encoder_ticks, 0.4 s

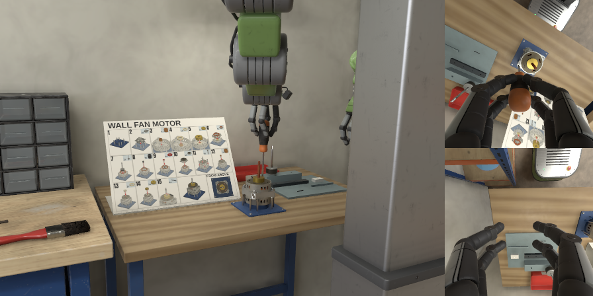R joints 29 -16 87 37 53 -139 -65, 457 -403 206, 0 0 -100, 0 100 0, 48, tips 19 -32 146, 18 32 147, -18 32 147, -18 -32 147. L joints -32 40 20 55 116 152 84, 560 -106 238, 0 0 -100, -43 90 0, 8, tips 19 13 146, 18 -11 146, -18 -11 146, -18 12 146. Torso joints 843. Base. Camera -519 538 423, 89 -41 -19, -42 -91 1
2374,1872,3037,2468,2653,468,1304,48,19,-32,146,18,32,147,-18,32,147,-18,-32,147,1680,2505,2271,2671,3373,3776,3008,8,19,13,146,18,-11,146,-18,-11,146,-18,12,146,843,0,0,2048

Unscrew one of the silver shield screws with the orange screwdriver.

2374,1870,3039,2469,2654,467,1305,48,19,-32,146,18,32,147,-18,31,147,-18,-32,147,1680,2489,2337,2624,3360,3790,2805,0,18,4,142,21,7,137,-15,6,138,-16,-9,135,842,0,0,2048
